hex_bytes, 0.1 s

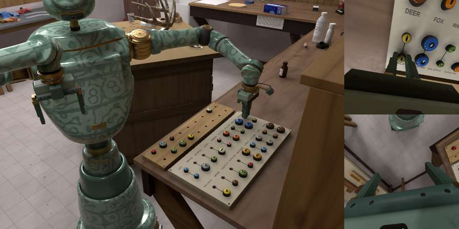R -355 462 733, 0 100 0, 89 0 45, 110. L 310 676 1043, -1 100 -1, -64 -1 -77, 19. Base. Camera 699, -1 54 84, 100 3 0

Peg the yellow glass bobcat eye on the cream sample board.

800800800800800800000804800823800800800FFF800800800
